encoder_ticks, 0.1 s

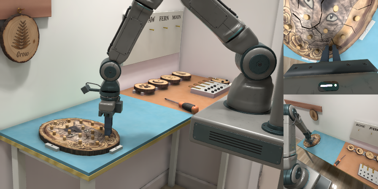R joints -31 45 3 111 -5 24 12, 457 260 811, 0 0 -100, 43 -90 0, 9. Torso joints 544. Base. Camera -277 1208 1331, 51 -80 -30, -83 -55 6
1695,2558,2078,3308,1997,2325,2180,9,544,0,0,2048

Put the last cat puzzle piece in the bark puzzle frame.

1695,2559,2078,3308,1997,2325,2180,28,544,0,0,2048
